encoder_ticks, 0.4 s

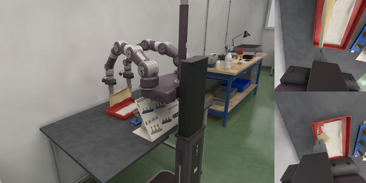R joints -9 61 9 63 -3 47 96, 580 -121 199, 0 -4 -100, -100 -9 0, 2. L joints -9 57 11 68 0 44 -76, 560 111 198, -1 0 -100, -100 -9 1, 2. Torso joints 911. Base. Camera -695 1052 761, 66 -67 -34, -72 -70 -4
1951,2740,2156,2762,2011,2583,3137,2,1946,2700,2174,2827,2045,2544,1184,2,911,0,0,2048

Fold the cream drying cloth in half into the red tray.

1939,2793,2157,2724,1969,2574,3179,3,1948,2737,2184,2808,2049,2511,1179,3,911,0,0,2048
